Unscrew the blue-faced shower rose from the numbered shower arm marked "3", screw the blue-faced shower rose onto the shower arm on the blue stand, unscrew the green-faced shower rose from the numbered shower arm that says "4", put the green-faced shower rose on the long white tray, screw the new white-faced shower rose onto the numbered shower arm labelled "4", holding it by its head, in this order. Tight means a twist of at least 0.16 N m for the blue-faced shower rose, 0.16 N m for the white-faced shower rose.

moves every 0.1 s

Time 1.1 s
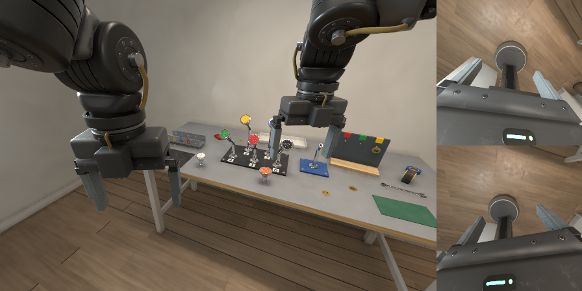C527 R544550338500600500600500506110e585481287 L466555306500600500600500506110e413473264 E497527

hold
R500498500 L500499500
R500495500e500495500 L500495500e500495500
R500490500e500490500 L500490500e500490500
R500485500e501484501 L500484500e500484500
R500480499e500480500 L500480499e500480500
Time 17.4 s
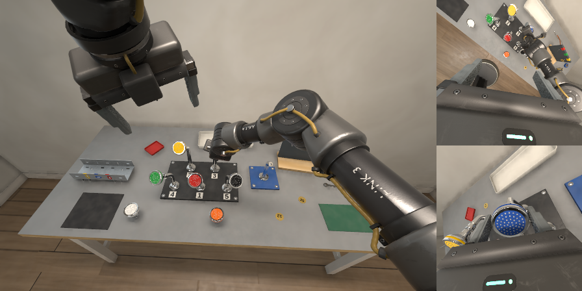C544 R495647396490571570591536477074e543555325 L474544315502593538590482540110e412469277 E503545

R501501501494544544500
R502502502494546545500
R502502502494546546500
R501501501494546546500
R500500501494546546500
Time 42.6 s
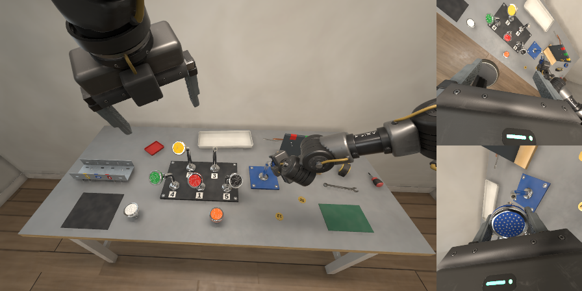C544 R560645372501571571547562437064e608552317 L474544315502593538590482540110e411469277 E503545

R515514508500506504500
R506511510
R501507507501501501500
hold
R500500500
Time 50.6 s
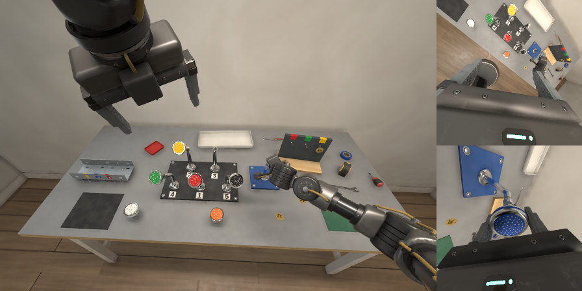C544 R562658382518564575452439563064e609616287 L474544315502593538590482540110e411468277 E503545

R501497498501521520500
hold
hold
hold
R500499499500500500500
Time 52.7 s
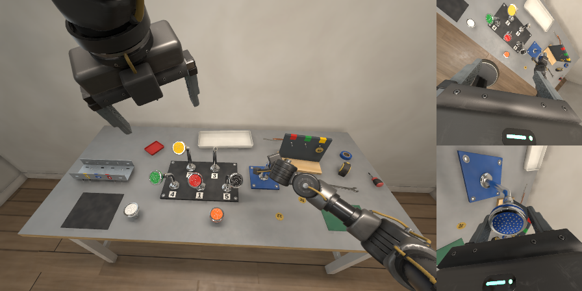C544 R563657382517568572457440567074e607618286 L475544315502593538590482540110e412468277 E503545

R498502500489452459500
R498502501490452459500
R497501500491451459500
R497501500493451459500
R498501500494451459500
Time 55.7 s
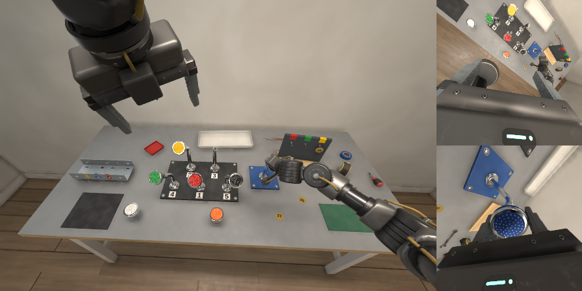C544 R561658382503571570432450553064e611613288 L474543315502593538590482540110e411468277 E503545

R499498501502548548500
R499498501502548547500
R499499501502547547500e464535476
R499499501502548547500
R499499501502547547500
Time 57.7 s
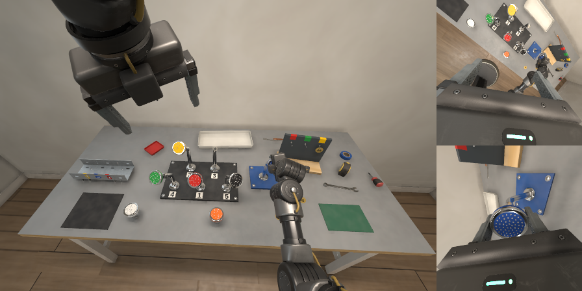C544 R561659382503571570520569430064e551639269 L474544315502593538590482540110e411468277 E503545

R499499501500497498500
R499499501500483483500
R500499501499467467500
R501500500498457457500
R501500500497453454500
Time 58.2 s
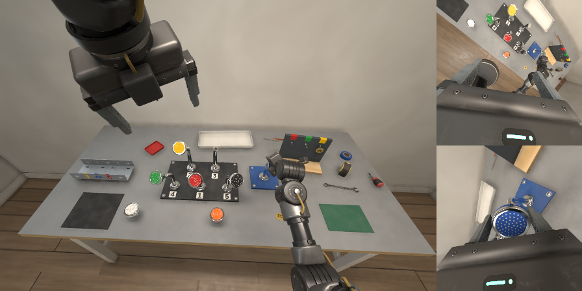C544 R561658382504570571563553444074e563640269 L475544315502593538590482540110e412468277 E503545

R501501499497452453500
R500500499498453453500e554490507
R499500499498453454500
R499499500498453454500
R500500500497453454500
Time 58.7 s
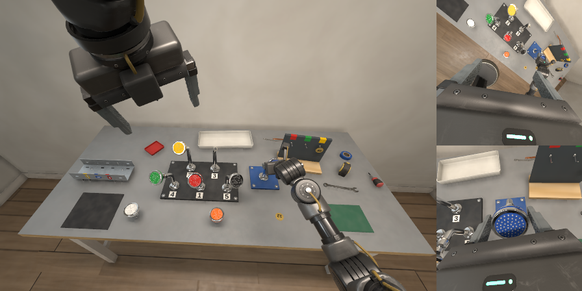C544 R561658382504570571598483512074e588635273 L474544315502593538590482540110e412469277 E503545

R500500500497453454500
R500500500497453454500
R500500500497453454500
R500500500497454454500
R500500500497454454500
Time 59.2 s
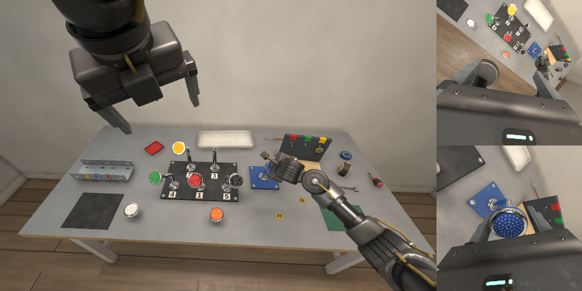C544 R561658382503571571538434565074e605622282 L474544315502593538590482540110e411469277 E503545

R500500500498453454500
R500500499497453454500
R500500499497454454500
R500500500497454455500
R501500500497454455500
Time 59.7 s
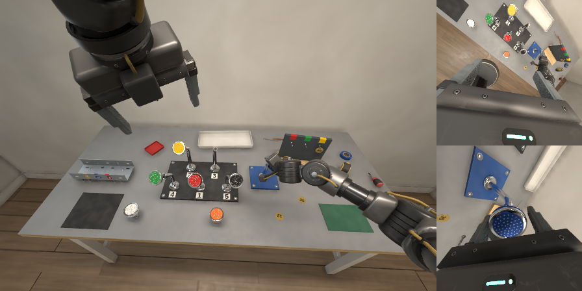C544 R561658382504571571428453551074e614605294 L474544315502593538590482540110e411468277 E503545

R500500500498454455500
R500500500498454454500
R500500500498453454500
R500499500497454454500
R499499499497454454500
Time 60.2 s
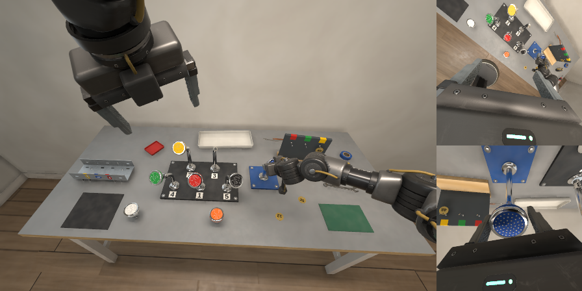C544 R561659382503570571402517488074e616589303 L474544315502593538590482540110e412468277 E503545

R499499500498454454500
R500500500498454454500
R500500500498454453500
R499500500497454454500
R500500500497454454500
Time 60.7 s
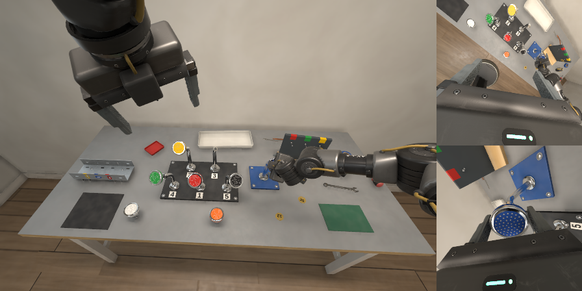C544 R561658382503570571482570431074e612575312 L474544315502593538590482540110e412468277 E503545

R500500500497456456486
R501499500498470469500
R500499500499487487500
R499499500501513513500
R499498501502532533500
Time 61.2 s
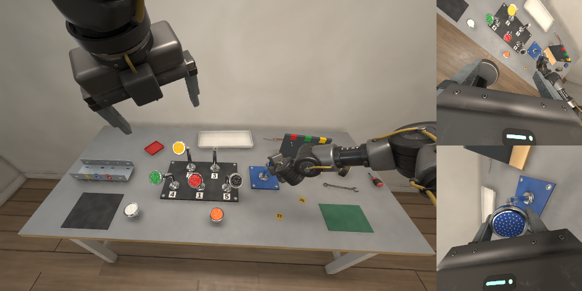C544 R561659382503571571534566433064e608567316 L474544315502593538590482540110e412468277 E503545

R499499501502544545500
R499499501503547547500
R499499501503548547500e512529484
R499499501502548547500
R499499501502547547500
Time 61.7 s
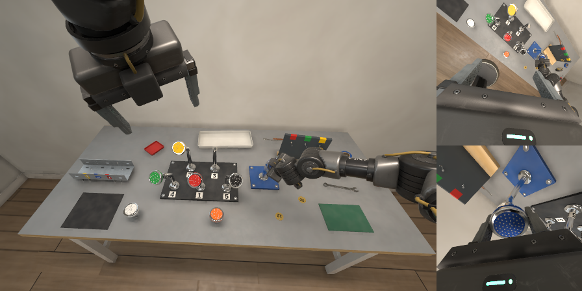C544 R561659382503571570435555447064e614581308 L474544315502593538590482540110e411468277 E503545

R499499501503547547500
R499499501503547546500
R499499501503547546500
R499499501502547547500
R499499501502547546500
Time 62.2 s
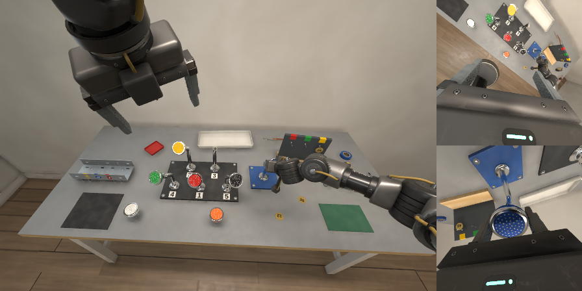C544 R561659382503571570402487517064e616597299 L474543315502593538590482540110e411468277 E503545

R499499501502547547500
R498499501503547546500
R498499501502548547500
R498499501502547546500
R498499501502547547500
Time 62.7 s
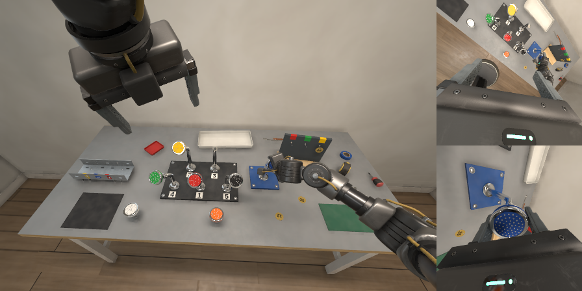C544 R561659382503571571474432569064e611613288 L474543315502593538590482540110e411468277 E503545

R498499501502547547500
R498499501502547547500
R498498501502547547500
R498498501502547547500
R498498501502547547500
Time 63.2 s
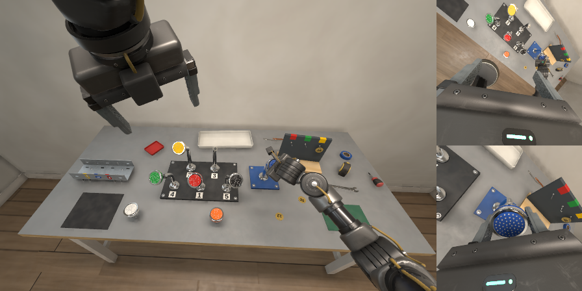C544 R561659382503571571573450547064e597629277 L474544315502593538590482540110e411468277 E503545

R498498501502547547500
R498498501503547547500
R498498501503547547500
R498498501503547547500
R498498501503547548500
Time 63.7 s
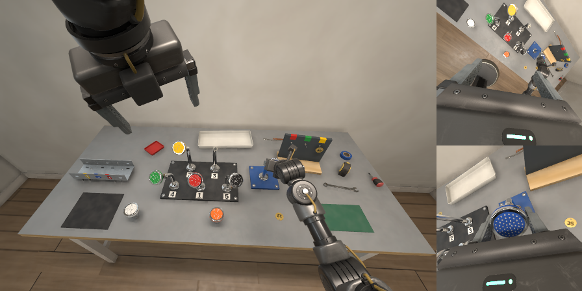C544 R561659382504571571594521474064e576639270 L474544315502593538590482540110e411468277 E503545

R498498501503546547500
R498498501503546547500
R498499501503544544500
R498499501502530530500
R498499501501514514500
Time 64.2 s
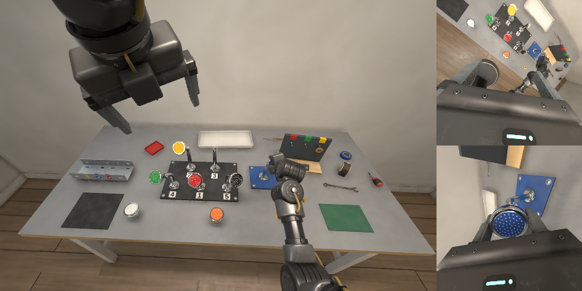C544 R561659382504571570528567431064e552639269 L474544315502593538590482540110e412468277 E503545

hold
hold
hold
R499499501501499500510
R499499501500497497500
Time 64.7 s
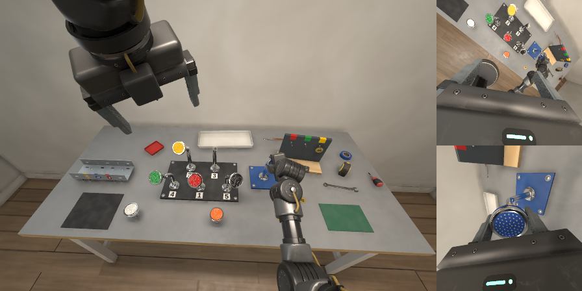C544 R561659382503571570520569430064e551639269 L474544315502593538590482540110e411468277 E503545

R499499501500482483500e523503498
R499499500499466467500
R501500499498456456500
R501500500498453454500
R500500500498453453500
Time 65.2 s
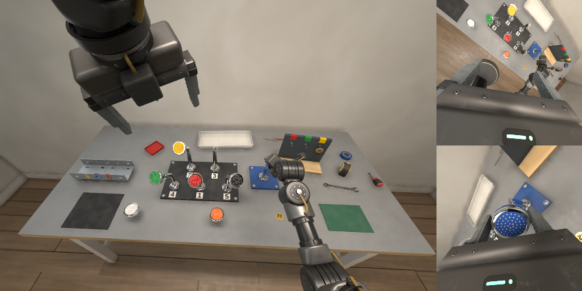C544 R561659382504570571572548449074e569640269 L474544315502593538590482540110e412469277 E503545

R499500500497453453500
R499500499497453453500
R499500500497453454500
R499500499497452454500
R500500500497453454500
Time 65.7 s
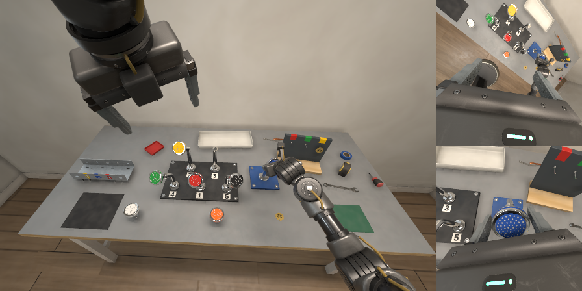C544 R561659382504571571591469526074e592633275 L475544315502593538590482540110e412469277 E503545

R501500500497453453500
R500500500498453454500
R500500500497453454500
R500500499497453454500
R500500500497454455500
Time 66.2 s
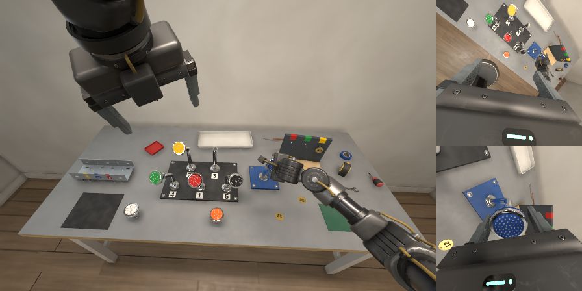C544 R561659382504571571506429570074e608618285 L474544315502593538590482540110e412468277 E503545

R500500500497453454500
R500500500497454454500
R500500499498454454500
R500500499498454455500
R499500500497454455500
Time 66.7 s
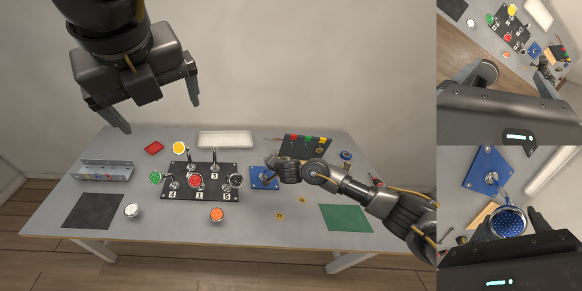C544 R561659382504570571421459545074e615602296 L474544315502593538590482540110e412468277 E503545

R500500500497454454500
R500500500497454453500
R500499500498453454500
R499499500498453454500
R500499500498454454500
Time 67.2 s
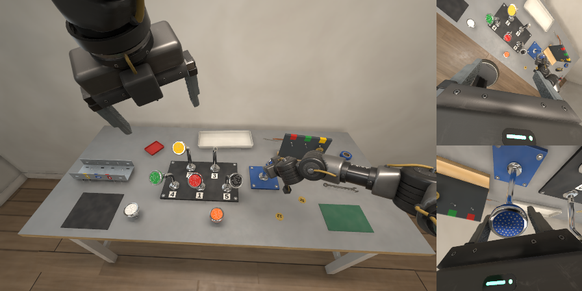C544 R561659382503570571414538466074e615586305 L474544315502593538590482540110e412468277 E503545

R500500500497455454500
R500500500497454454500
R499500500497454454500
R500500500498453454500
R500499500498457457486
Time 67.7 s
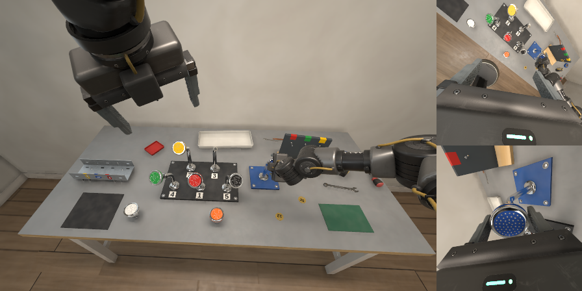C544 R561659382503570571505571430074e609571314 L474544315502593538590482540110e412468277 E503545

R500499499498470470500
R500499499499488487500
R499499501501513512500
R499499501502532532500
R499499501502544544500
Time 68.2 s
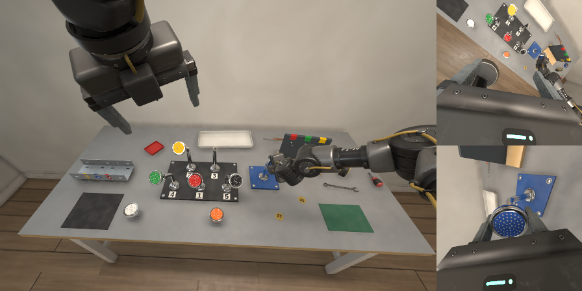C544 R561659382503571571517569430064e608570315 L474544315502593538590482540110e411468277 E503545

R499499501502547548500
R499499501502547548500
R499499501502547547500e510530483
R499499501502547547500
R499499500502547547500
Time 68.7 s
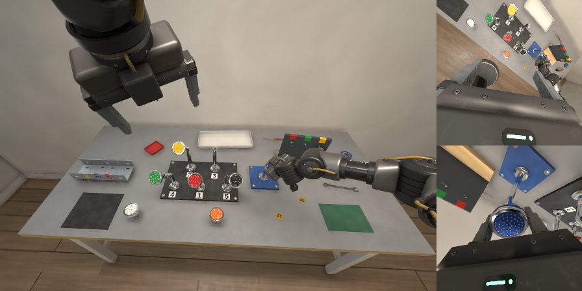C544 R561659382503571570427550453064e614584306 L474544315502593538590482540110e411469277 E503545

R499499500503547547500
R499500500503547547500
R498500500502548547500
R498500500502547546500
R498500500502547547500
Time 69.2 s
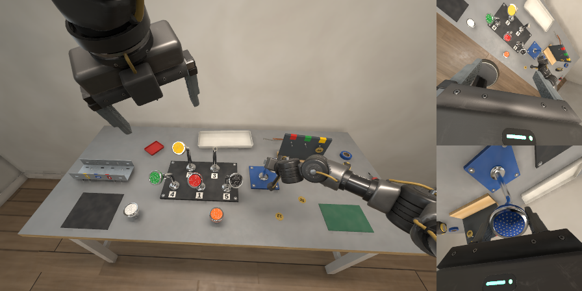C544 R561659383503571570409472532064e615600297 L474544315502593538590482540110e411468277 E503545

R498500500502548547500
R497500500502548547500
R497499500502547547500
R497499501502547547500
R497499501502548547500
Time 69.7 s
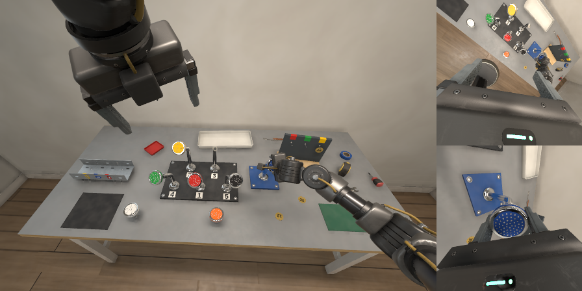C544 R561659382503571570496430571064e609617286 L474544315502593538590482540110e411468277 E503545

R497499501502547547500
R497499501502547547500
R497498501503547547500
R497498502502547547500
R497498502502547547500
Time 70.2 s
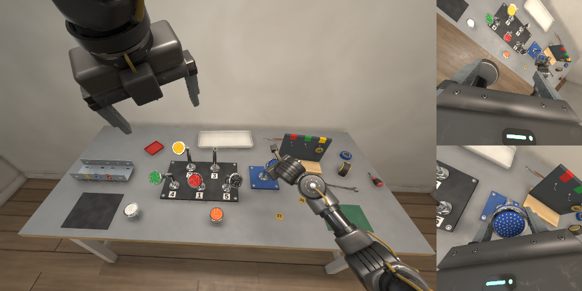C544 R561659382503571571580456541064e593632275 L474544315502593538590482540110e411468277 E503545

R498499501502547547500
R498499501503548547500
R498499501503547547500
R498499501503547548500
R498499501503546547500e447505496
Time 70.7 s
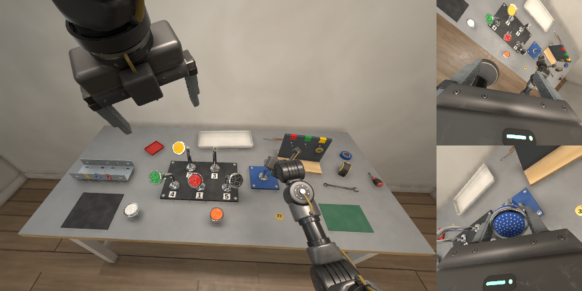C544 R561659383503571571590528467064e570640269 L474544315502593538590482540110e411468277 E503545

R498499501503547547500
R498499501502544545500
R497499501502529530500
R497499501501514514500
hold
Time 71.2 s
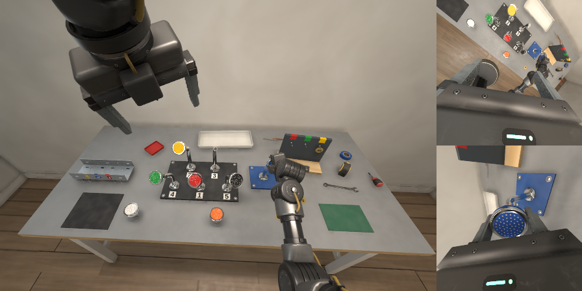C544 R561659383503571571522568430064e551639269 L474544315502593538590482540110e412468277 E503545

hold
hold
R499500500500500500500
hold
hold
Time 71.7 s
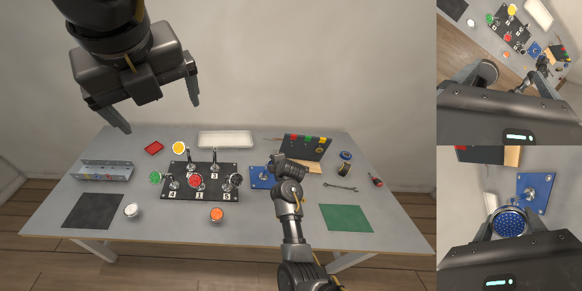C544 R561659383503571571519569430064e551639269 L474544315502593538590482540110e411468277 E503545

hold
R498499501500500500510
R497499501500497497500
R497499501499483484500
R499500500499469469500
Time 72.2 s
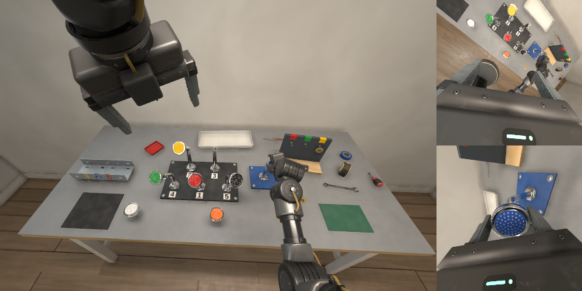C544 R560659383503571571529567432074e553639270 L474544315502593538590482540110e412468277 E503545

R501500500498460460500
R501500500498458458500
R501500500498457457500
R500501499498456457500
R499500500497457458500
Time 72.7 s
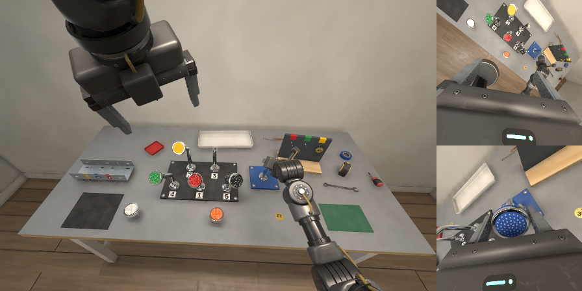C544 R560659383504570571595519476074e576639270 L474544315502593538590482540110e411468277 E503545

R499499500497457458500
R500500500498457458500
R501500500498457458500
R501500500498457458500
R500500500497457458500
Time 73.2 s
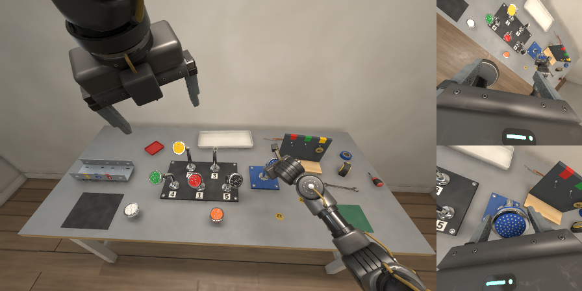C544 R560659383503570571578453542074e596630277 L474544315502593538590482540110e411468277 E503545

R499500500497457458500
R499500500498460461486
R500500500499472473500
R500500499499486486500
hold
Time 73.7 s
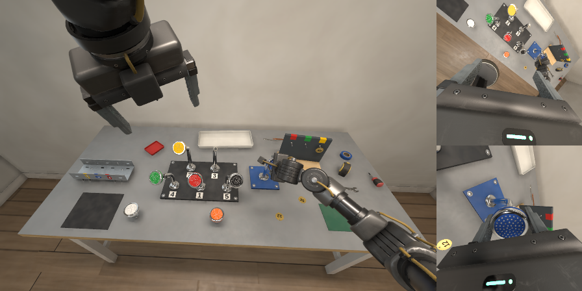C544 R561659383503571571513430570064e607620284 L474544315502593538590482540110e412468277 E503545

R500499500
hold
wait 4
R500499500500513513500e494507496
R500499500501526526500
R500499500502534535500
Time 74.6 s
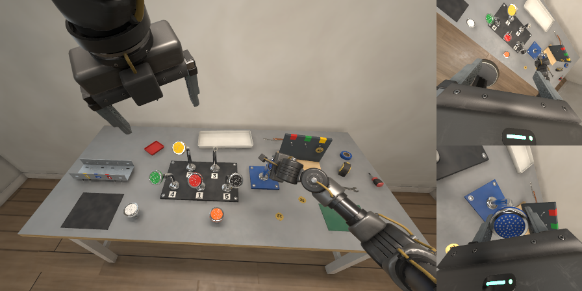C544 R560659383503571571534433566064e605622283 L474544315502593538590482540110e411468277 E503545

R500499500502535535500
R499499500502535535500
R499500500501536536500
R499500499501535535500
R499500499502535535500
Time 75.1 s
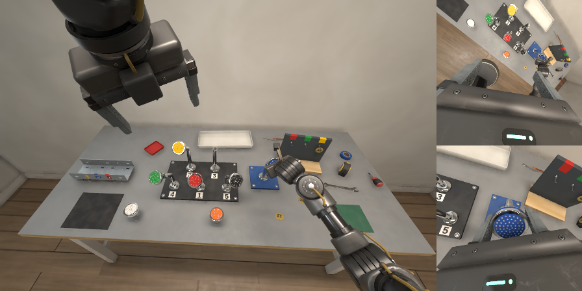C544 R561659383503571571592470525064e591633275 L474543315502593538590482540110e411468277 E503545

R498500499502534534500
R498500499502532533500
R498500499501528529500
R497501499501523524500
R497500499501519520500
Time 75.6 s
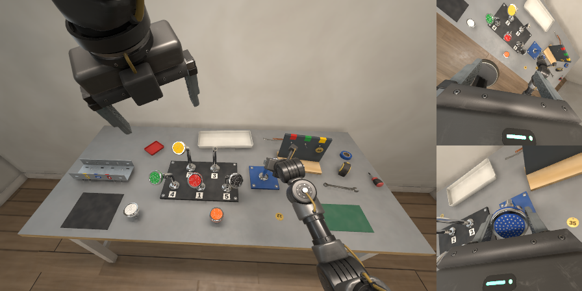C544 R561659383503571571595519476064e576639271 L474544315502593538590482540110e411468277 E503545

R497500499501516516500
R497500499501513514500
R496500499501511511500
R496500499500510510500
R496500499500509510500
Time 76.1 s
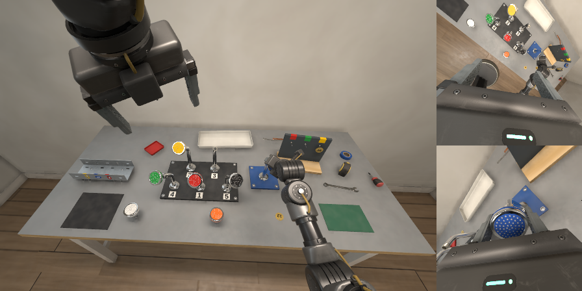C544 R561659383504571571582538457064e569640269 L474544315502593538590482540110e411468277 E503545

R496500499500509510500
R496500499501509510500
R496500499501510510500
R496500499501509510500
R496500500501507508500
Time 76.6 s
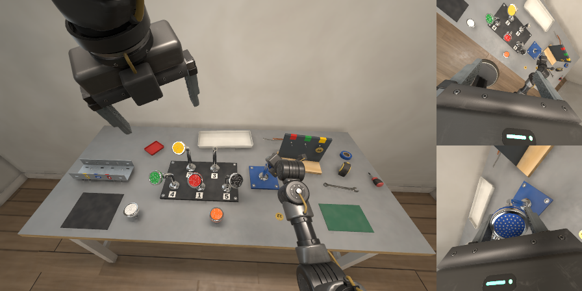C544 R561659383503571571565552445064e563640269 L474544315502593538590482540110e411468277 E503545

R496499500500505505500
R496499500500504503500
R497499500500503503500
R497499500500503503500
R497499500500503504500
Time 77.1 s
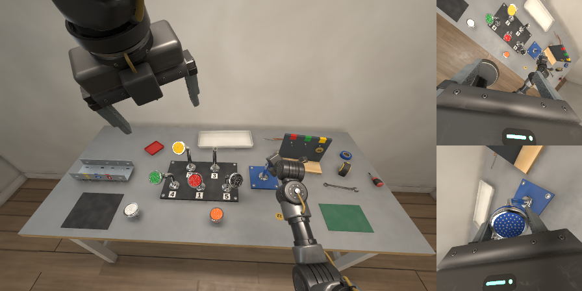C544 R561659383503571570557556441064e561640269 L474544315502593538590482540110e411468277 E503545

R497499500501503504500
R497499501501503504500
R497498501501503503500
R498498501500503503500
R498498501500504503500
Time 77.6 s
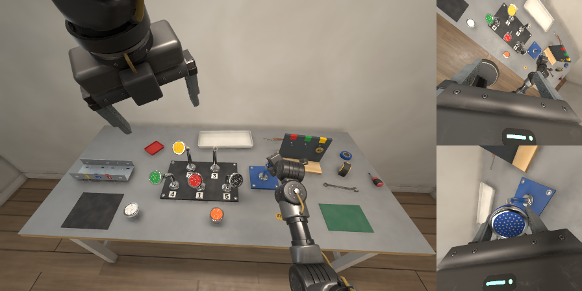C544 R561659383503571571550560438064e559640269 L474544315502593538590482540110e411468277 E503545

R498498501500504504500
R497499501501506506500
R497498501501508508500
R499500500500498498500
hold
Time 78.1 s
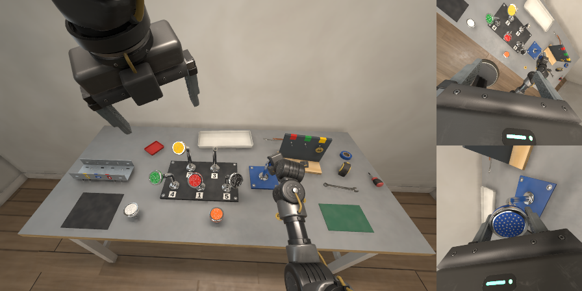C544 R561660383503571571541563435064e556640269 L474544315502593538590482540110e411468277 E503545

hold
hold
R500499500
R500499500500499499523
hold
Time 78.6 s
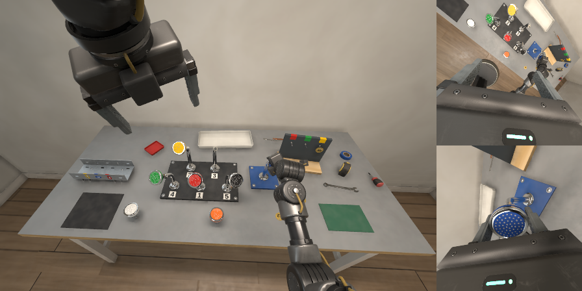C544 R561660383503571570546562436064e557640269 L474544315502593538590482540110e411468277 E503545

hold
R500500500500500500500
R500498497
R500489489
R499479481
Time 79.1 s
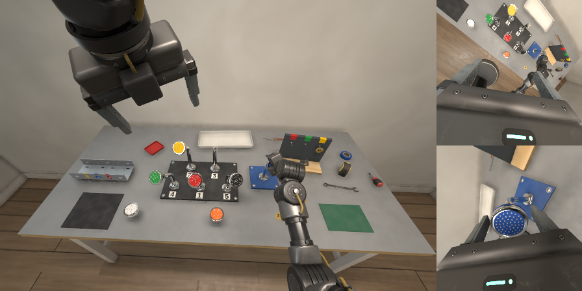C544 R561658381503571571547561436087e558640268 L474544315502593538590482540110e411468277 E503545

R499467477503500500500
R499461479506500500500
R500458487508500499500
R499461494509500499500
R499467499508500500500
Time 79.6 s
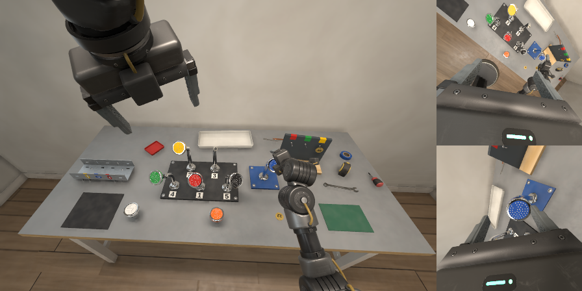C544 R561641374504564577547567442087e566642265 L474543315502593538590482540110e412468277 E503545

R499475501505500500500
R499484501503500500500
hold
hold
hold
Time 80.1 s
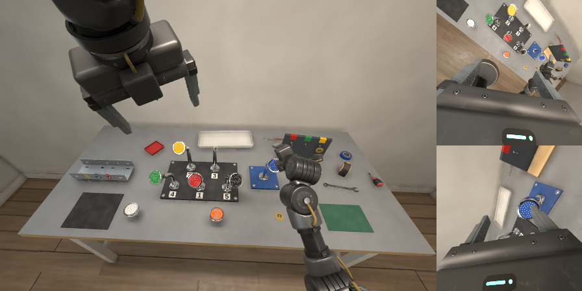C544 R560634374504560580547570446087e569641266 L474544315502593538590482540110e412468277 E503545

hold
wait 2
L499502503500499498500
L498505510500498495500
R500500500 L495510520500497490500
L492516530500495485500e468522521
